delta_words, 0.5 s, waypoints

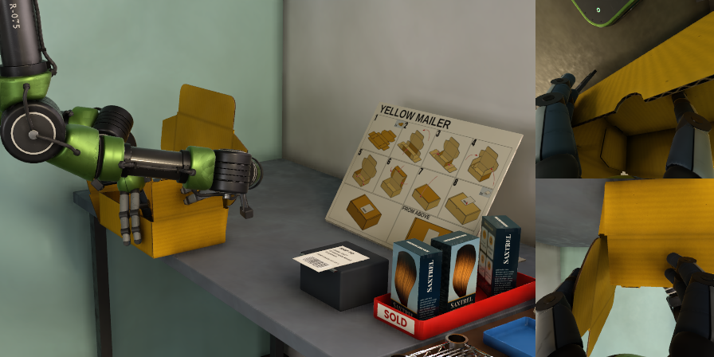R -106 466 1623, -44 43 78, -84 10 -53, 112, tips 0 -65 146, 12 64 146, -12 64 146. L -267 572 1659, 17 97 -15, 11 13 98, 126, tips 0 77 144, 12 -74 147, -12 -74 147. Base. Camera 1398, 0 27 96, 100 0 0

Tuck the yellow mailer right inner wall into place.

R left 19 down 26 away 19 cw 14 tipleft 8 close 1t500500500i500500501m500500501 L left 3 down 7 near 1 tipnear 2 ccw 1 tipleft 1 close 7t500487505i500500500m500501500 B500500500
